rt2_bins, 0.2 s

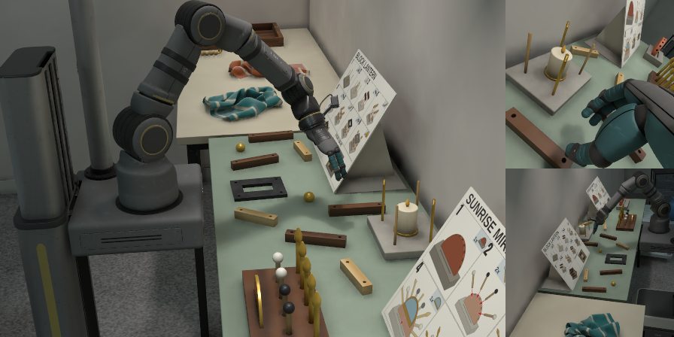R 501 91 119, 32 5 -95, 13 -99 -1, 35, tips 13 16 104, 18 63 106, 3 63 105. Base. Camera 200 -1424 836, 6 91 -42, 100 -8 -3

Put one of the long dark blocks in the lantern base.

0 126 129 105 127 128 117 143 128 128 128 128 128 128 128 128 128 128 128 128
